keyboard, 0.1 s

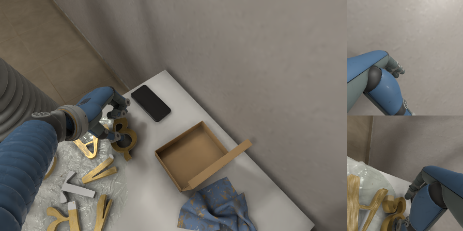R -148 715 334, 50 87 1, -2 0 100, 46, tips 27 25 198, 27 125 200, 11 70 120, -18 64 106. L -201 103 667, 90 -17 -40, -38 17 -91, 154, tips 26 17 196, 37 -167 198, 7 -168 200, -22 -169 194. Camera 752, 4 89 46, 100 -5 0

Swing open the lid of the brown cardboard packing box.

-
